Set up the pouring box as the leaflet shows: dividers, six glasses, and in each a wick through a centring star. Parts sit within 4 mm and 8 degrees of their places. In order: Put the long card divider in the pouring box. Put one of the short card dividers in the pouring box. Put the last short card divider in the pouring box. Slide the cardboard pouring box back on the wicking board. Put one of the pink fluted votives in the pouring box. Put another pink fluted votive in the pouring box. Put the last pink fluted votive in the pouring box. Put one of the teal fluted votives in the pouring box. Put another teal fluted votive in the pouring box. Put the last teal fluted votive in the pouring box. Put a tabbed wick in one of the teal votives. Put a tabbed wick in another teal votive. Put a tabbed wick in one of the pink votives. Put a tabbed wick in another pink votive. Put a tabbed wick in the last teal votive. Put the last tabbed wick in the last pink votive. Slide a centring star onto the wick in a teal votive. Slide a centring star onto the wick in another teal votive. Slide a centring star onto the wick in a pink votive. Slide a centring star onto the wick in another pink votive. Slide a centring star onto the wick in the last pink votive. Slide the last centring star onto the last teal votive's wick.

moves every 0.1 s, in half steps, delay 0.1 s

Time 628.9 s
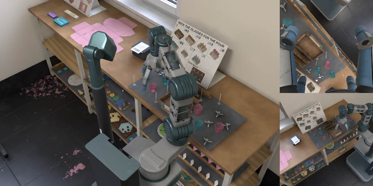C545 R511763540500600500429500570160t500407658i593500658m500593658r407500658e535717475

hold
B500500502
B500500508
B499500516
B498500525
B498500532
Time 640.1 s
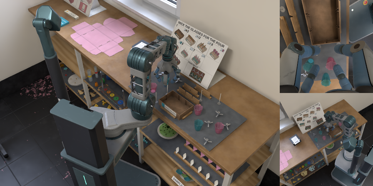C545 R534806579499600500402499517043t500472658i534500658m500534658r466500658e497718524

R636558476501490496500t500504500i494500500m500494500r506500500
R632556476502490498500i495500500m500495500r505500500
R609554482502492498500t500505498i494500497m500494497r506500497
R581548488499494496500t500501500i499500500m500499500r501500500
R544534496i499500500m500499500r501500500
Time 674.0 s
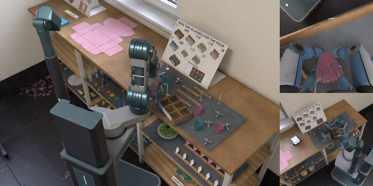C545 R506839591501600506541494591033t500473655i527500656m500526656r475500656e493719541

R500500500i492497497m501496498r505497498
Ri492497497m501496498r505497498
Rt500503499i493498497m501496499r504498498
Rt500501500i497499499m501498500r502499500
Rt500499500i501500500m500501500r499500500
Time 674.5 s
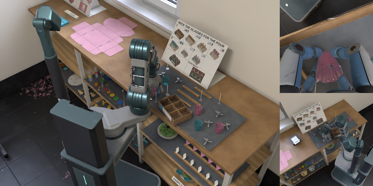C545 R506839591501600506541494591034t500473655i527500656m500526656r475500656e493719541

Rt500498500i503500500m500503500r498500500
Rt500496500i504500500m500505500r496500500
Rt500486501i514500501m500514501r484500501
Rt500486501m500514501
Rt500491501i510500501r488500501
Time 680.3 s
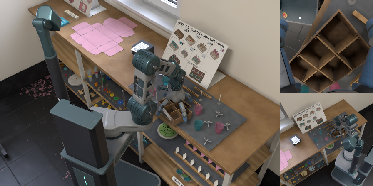C545 R538832553500600500589500545160t500392648i611500646m500609647r392500647e499718517

Rt500505504i495500504m500497503r503500503
Rt500504503i494500504m500496503r504500503
Rt500505503i494500504m500495503r504500503
Rt500506504i494500504m500495504r505500504
Ri495500503m500496503r505500503
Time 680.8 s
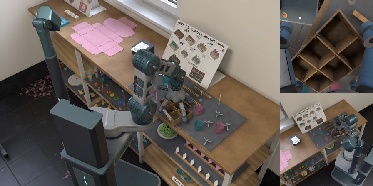C545 R538832553500600500589500545160t500399653i603500652m500603652r397500652e499718517

Rt500504503i495500503m500496503r506500504
Rt500506503i495500503m500493504r507500504
Rt500507502i499500500m500493503r503500501
Rt500507501i501500500m500493503r501500500
Rt500506501m500495502
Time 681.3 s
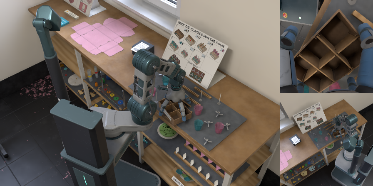C545 R538832553500600500589500545160t500409657i600500654m500594657r401500655e499718517

Rt500505500m500494501
Rt500505500i499500500m500494500
Rt500504500
Rt500504500m500496500
Rt500504500m500495500
Rt500504500m500495500
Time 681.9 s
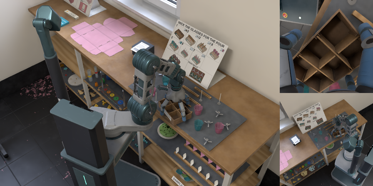C545 R538832553500600500589500545149t500418658i601500653m500586658r401500654e499718517

Rt500504500m500496500
Rt500504500m500496500
Rt500504500m500496500
Rt500504500m500496500
Rt500504500m500496500
Rt500504500m500496500
Rt500504500m500496500
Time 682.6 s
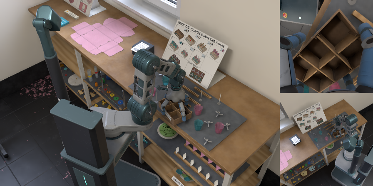C545 R538832553500600500589500545128t500428658i600500653m500576658r401500654e499718517

Rt500504500m500496500
Rt500504500m500496500
Rt500504500m500496500
Rt500504500m500495500
Rt500504500
Rt500499500m500495500
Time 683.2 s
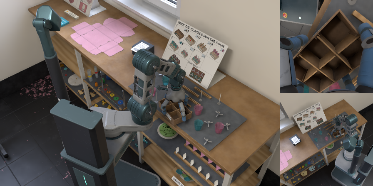C545 R538832553500600500589500545117t500433658i601500653m500570658r401500654e499718517

Rm500495500
Rt500503500i496500502m500496500r505500502
Rt500509500i488500505m500489500r513500505
Rt500514499i480500507m500481499r520500507
Rt500514499i480500507m500479499r521500507
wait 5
R500498500
R500494500
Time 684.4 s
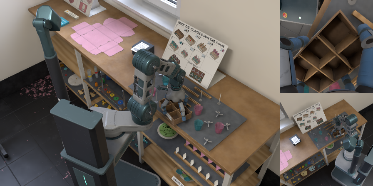C545 R538832553500600500589500545110t500436657i598500654m500565658r404500655e499718517

R500490500
R500490500
R498494502500498500500
R497496505500494500500
R493498509500490500500i482501506r519501506
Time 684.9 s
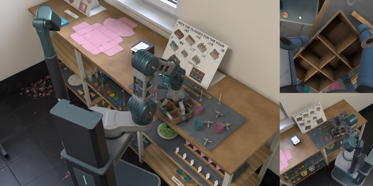C545 R537830553500600500588500547110t500436657i598500654m500565658r404500655e498717516

R492498511500486500500
R492500513500482500500
R492500517500480500500
R497500523500480500500i482501506r518501506
R504500526500482500500i482501506r518501506
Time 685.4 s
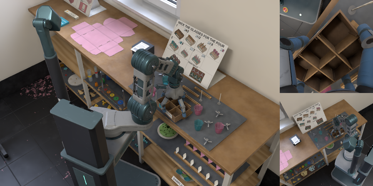C545 R536830557500600500580500560110t500436657i598500654m500565658r404500656e498718518

R510500525500488500500i483501506r518501506
R513500522500492500500i483501506r518501506
R515500518i483501506r518501506
R516500514i483502506r518502506
R514500510i483502506r518502506
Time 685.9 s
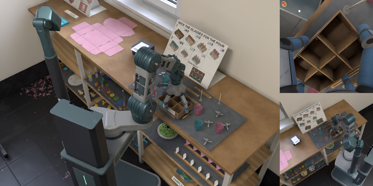C545 R539830563500600500576500565110t500436657i598500654m500565658r404500656e501718523

R507502507i483502506r518502506
R503502504i483502506r517502506
Ri483502506r517502506
Rt500512500i483502506r517502506
Ri483502506r518502506
Ri483502506r518502506
R502500500i483502506r518502506
R502502500502500502500i483502506r517502506e509502493
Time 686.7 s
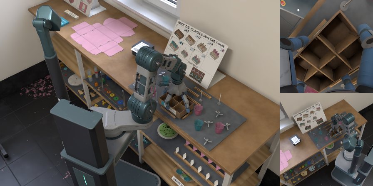C545 R540831564500600500576500565110t500436657i598500654m500565658r404500655e502719524

R502504500i483502506r517502506
R502506498i483502506r517502506
R500508502i484502506r517502506
R500510500i484502506r517502506
R500508498i484502506r517503506
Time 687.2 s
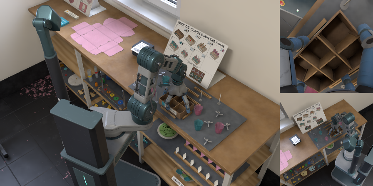C545 R541832564500600501576500565110t500436657i598500654m500565658r404500655e504719524

R500508500i483503506r517503506
R498508500i483503506r517503506
R500506500i484503506r517503506
R500504500i484503506r517503506
Ri484503506r517503506
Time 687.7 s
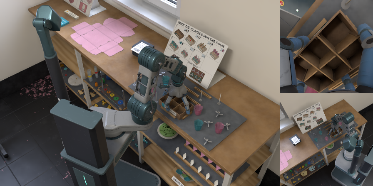C545 R541834563500600501576500565110t500436657i598500654m500565658r404500655e505720525

R500502500i484503506r517503506
Ri484503506r517503506
Ri484503506r517503506
Ri484503506r517503506
Ri484503506r516503506
Rt500509500i488502505m500485500r512502505
Rt500503500i496501502m500495500r504501502
Rt500499500i501500499m500501500r499500499
Rt500497500i503500498m500503500r497500498
Rt500495500i505500497m500505500r495500497
Rt500474499i520500487m500528499r482500487
Rt500466495i520500487m500539492r478500486
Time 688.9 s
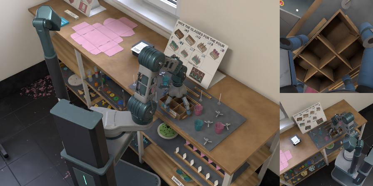C545 R541835563500600501576500565121t500430658i603500651m500571658r399500653e505720525

Rt500460485m500542484
Rt500468482m500531482
hold
Rt500492494
hold
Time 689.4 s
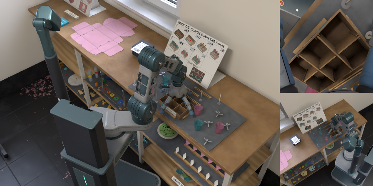C545 R541835563500600501576500565160t500379640i621500640m500620641r378500639e505720525

Rm500501499
R498494500
R498486500
R500470500
R500456500
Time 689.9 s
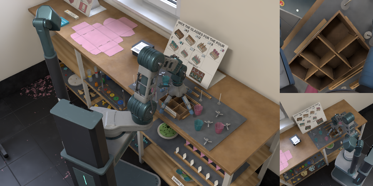C545 R540832564500600501576500565160t500380640i621500639m500622639r378500639e503719523

R500442500498500500500
R500438500
R500444500
R502454500
R500468500
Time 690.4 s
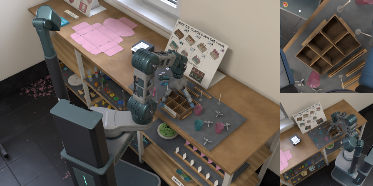C545 R540817563500600500576500565160t500380640i621500639m500622639r378500639e497717517

R500482502500500500500
R500492500
hold
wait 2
Rt500500501i499500501m500499501r502500501
Rt500506505i492500506m500492506r508500506
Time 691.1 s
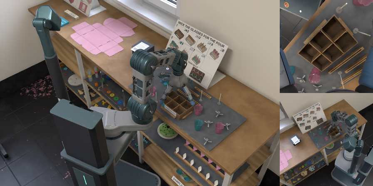C545 R541815563500600500576500565160t500379640i621500639m500622639r378500640e496717516

Rt500517513i483500513m500482513r518500513
Rt500524515i476500515m500476516r524500515
Rt500520511i479500512m500479512r521500512
Rm500487507
Rt500504502i494500503
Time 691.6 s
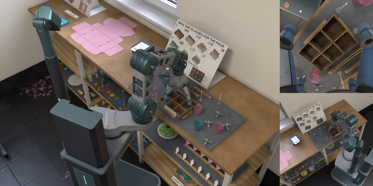C545 R541815563500600500576500565160t500405657i596500656m500596656r404500656e496717516

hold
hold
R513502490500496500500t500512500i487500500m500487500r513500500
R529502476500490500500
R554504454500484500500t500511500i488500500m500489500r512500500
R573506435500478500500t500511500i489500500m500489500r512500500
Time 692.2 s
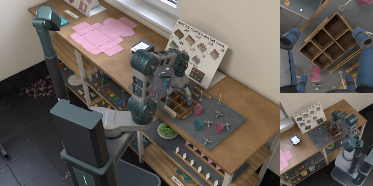C545 R545815560500600500572500569146t500417658i583500658m500583658r417500657e498717515

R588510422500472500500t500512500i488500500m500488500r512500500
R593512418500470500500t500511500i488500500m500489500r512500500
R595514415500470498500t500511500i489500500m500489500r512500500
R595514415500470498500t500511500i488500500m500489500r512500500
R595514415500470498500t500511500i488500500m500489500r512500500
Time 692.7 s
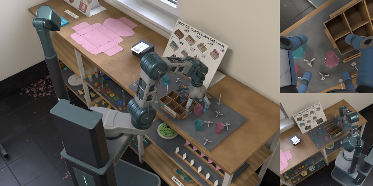C545 R568818539499600500552500585113t500435658i566500658m500567658r434500658e511721511

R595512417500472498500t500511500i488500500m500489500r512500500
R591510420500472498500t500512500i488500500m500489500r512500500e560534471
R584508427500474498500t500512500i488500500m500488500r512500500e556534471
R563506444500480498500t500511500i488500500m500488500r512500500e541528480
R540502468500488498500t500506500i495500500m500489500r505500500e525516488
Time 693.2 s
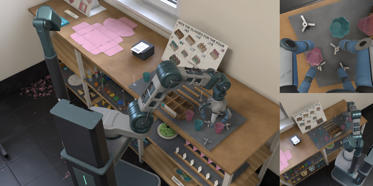C545 R591821518499600501529500596078t500453658i548500658m500550658r452500658e527729504

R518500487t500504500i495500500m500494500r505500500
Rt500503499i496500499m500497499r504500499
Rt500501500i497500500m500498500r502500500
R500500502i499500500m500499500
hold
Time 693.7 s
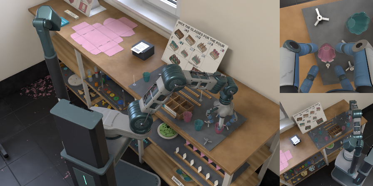C545 R594821515499600500526500597064t500459658i541500657m500542658r459500657e528730503

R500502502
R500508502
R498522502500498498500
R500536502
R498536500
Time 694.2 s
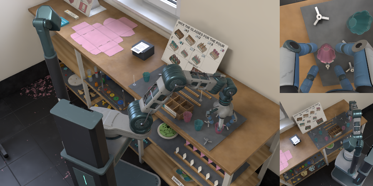C545 R594825515500600500525500597064t500458658i542500658m500542658r458500658e529731504

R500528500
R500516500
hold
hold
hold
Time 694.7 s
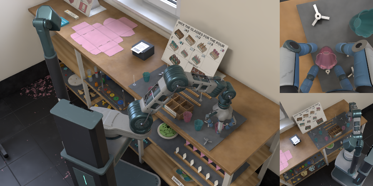C545 R594829515500600500525500597064t500458658i542500658m500542658r458500658e531732504

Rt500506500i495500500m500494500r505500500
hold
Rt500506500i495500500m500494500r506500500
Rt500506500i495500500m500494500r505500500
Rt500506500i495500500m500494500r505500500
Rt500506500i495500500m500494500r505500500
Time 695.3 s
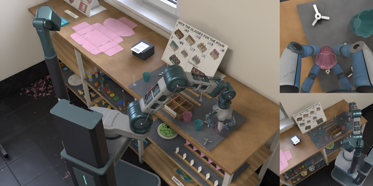C545 R594829515500600500525500597045t500468658i534500658m500533658r466500658e530732504

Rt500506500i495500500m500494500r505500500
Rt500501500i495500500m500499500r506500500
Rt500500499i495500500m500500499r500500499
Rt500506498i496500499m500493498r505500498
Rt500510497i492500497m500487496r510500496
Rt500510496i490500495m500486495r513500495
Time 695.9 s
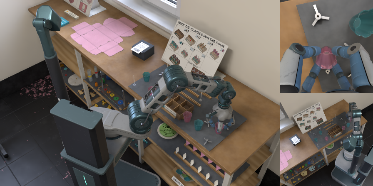C545 R594829515500600500525500597041t500471658i530500658m500531658r469500658e530732504

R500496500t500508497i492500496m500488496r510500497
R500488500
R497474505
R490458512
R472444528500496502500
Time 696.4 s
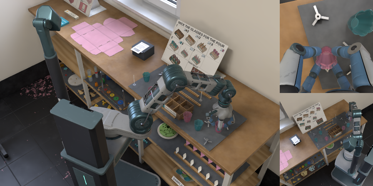C545 R594824516501600500525500597041t500471658i530500657m500531658r469500658e528730504

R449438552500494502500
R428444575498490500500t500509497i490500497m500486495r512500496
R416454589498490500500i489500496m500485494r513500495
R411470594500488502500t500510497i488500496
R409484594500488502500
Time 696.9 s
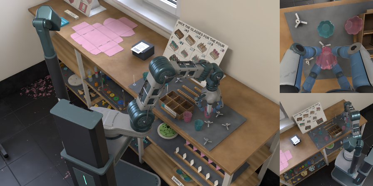C545 R576812535501600500517500599040t500471658i530500657m500531658r469500658e513721510

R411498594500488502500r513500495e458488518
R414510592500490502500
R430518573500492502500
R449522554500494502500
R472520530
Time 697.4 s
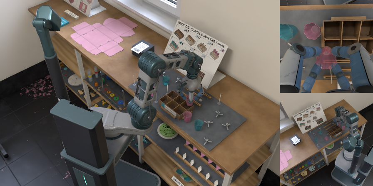C545 R556814556500600499509501600040t500471658i530500657m500531658r469500658e505719516

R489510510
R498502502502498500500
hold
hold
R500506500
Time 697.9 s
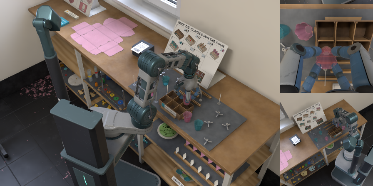C545 R555816558500600500508500600040t500471658i530500657m500531658r469500658e505719516

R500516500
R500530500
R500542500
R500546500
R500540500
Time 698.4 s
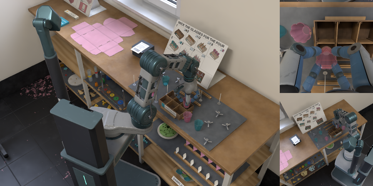C545 R555824558500600500508500600040t500471658i530500657m500531658r469500658e508721519

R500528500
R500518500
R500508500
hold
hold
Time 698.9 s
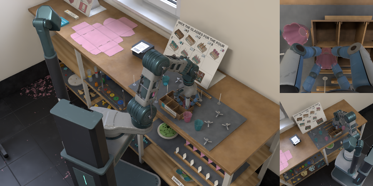C545 R555828558500600500508500600040t500471658i530500657m500531658r469500658e510721520

R500502500t500505498i494500498m500493498r507500498
Rt500501500i500500499m500499500r501500500
Rt500498500i502500500m500502500r498500500
R500498500t500496500i504500500m500504500r496500500
R500480500t500490499i508500500m500509499r491500499
R502460498t500490499r493500499
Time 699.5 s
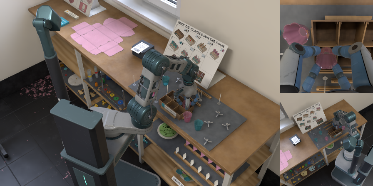C545 R555827558500600500508500600050t500466658i534500657m500535658r465500658e509721520

R509458495500498500500t500495500i504500500m500503500r497500500
R523468489498494500500t500501500
R551482474498486500500t500502500
R571494461500478500500m500499500
R567504464500480500500
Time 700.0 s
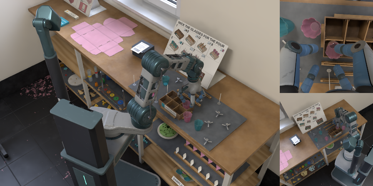C545 R564820553500600500498500600057t500462658i538500657m500539658r462500658e511721517

R547506475500484500500
R525504488
hold
hold
hold
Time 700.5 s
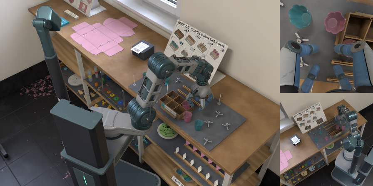C545 R571821549500600500491500600057t500462658i538500657m500538658r462500658e515723517

hold
R484500490500504500500
R466500475500508500500
R443498454500512500500
R427500442500516500500
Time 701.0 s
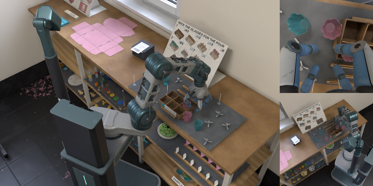C545 R564821544500600500496500600057t500462658i538500657m500538658r462500658e509721513

R434500451500514500500e448486449
R455500466500510502500
R479500483
hold
R500500500
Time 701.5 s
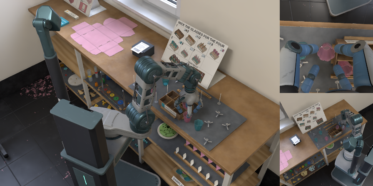C545 R554821537500600500504500600057t500462658i538500657m500538658r462500658e501718505

hold
hold
R500506500
R500516500
R500528500
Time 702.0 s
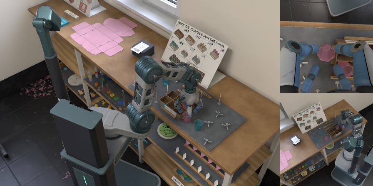C545 R554822536500600500504500600057t500462658i538500657m500538658r462500658e502719505

R500536500
R500532500
R500524500
R500512500
hold
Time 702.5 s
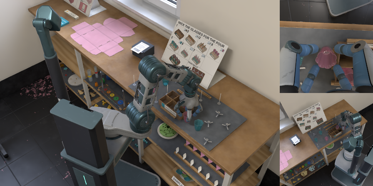C545 R554829537500600500504500600057t500462658i538500657m500538657r462500658e505720507

hold
Rt500505500i495500500m500495500r506500500
hold
Rt500505500r506500500
Rt500505500i495500500m500495500r506500500
Rt500505500i495500500r506500500
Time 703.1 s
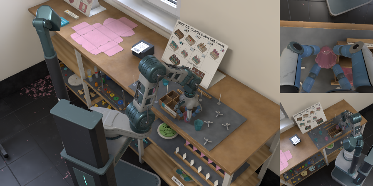C545 R554829537500600501504499600048t500467658i534500657m500535657r467500658e505720507

Rt500501500i500500501m500495500r501500500
Rt500502499i497500499m500498499r504500498
R498500500t500505498i492500497m500494498r509500497
Rt500508497i488500495m500489496r513500495
Rt500508497i487500495m500488496r514500495
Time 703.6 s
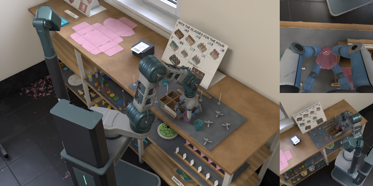C545 R554829536500600500504500600043t500470657i532500657m500532657r470500658e505720507

R500492500
R500480500
R500460500
R500438502500502500500
R499424508500510500500
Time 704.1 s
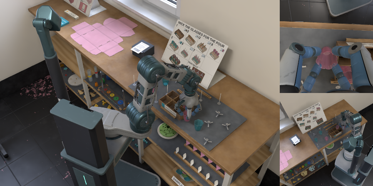C545 R554823536500600500504500600042t500471657i531500657m500532657r470500658e501718505

R497422519500526500500
R491436532498546500500
R486458544498564500500
R486480553500574500500
R486492555500578500500
